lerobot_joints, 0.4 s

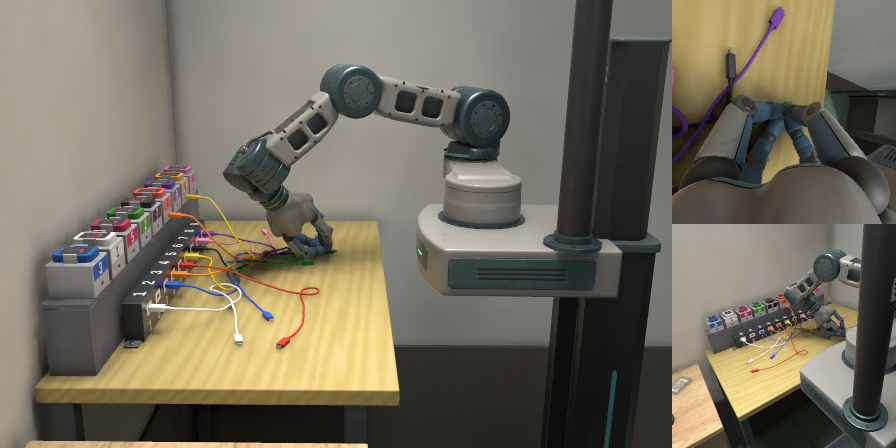R joints 90 -111 70 68 70 75 166, 367 -193 25, -52 -46 -72, -80 55 22, 6, tips 0 -14 156, 8 0 159, 0 11 159, -12 0 155. Torso joints 594. Base. Camera 267 1257 479, 5 -96 -27, -100 -5 0
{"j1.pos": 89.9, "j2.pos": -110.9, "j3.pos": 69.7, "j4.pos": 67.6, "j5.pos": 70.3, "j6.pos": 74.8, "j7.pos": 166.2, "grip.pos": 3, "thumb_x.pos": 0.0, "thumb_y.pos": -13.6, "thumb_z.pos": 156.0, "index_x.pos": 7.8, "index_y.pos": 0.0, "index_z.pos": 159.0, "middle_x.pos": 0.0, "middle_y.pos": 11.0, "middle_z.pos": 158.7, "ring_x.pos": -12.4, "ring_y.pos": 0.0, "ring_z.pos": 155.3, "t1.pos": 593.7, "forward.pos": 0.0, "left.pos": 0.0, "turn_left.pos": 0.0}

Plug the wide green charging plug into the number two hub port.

{"j1.pos": 89.6, "j2.pos": -110.6, "j3.pos": 68.8, "j4.pos": 68.3, "j5.pos": 70.8, "j6.pos": 74.9, "j7.pos": 165.8, "grip.pos": 0, "thumb_x.pos": 0.0, "thumb_y.pos": -12.1, "thumb_z.pos": 157.7, "index_x.pos": 5.5, "index_y.pos": 0.0, "index_z.pos": 157.2, "middle_x.pos": 0.0, "middle_y.pos": 5.7, "middle_z.pos": 157.3, "ring_x.pos": -11.5, "ring_y.pos": 0.0, "ring_z.pos": 157.2, "t1.pos": 593.7, "forward.pos": 0.0, "left.pos": 0.0, "turn_left.pos": 0.0}
